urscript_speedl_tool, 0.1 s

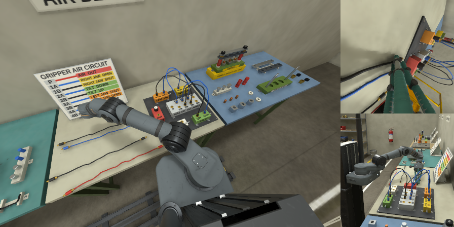R -241 689 453, 67 67 31, -5 -37 93, 20. Base. Head -13 55. Camera 710, 0 82 57, 100 0 0

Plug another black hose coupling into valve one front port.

speedl(in_tool([0.000, 0.000, 0.000, 0.00, 0.00, 0.00]), a=5)
rq_move(255)
set_base([0.000, 0.000, 0.00])
set_head([0.00, 0.00])
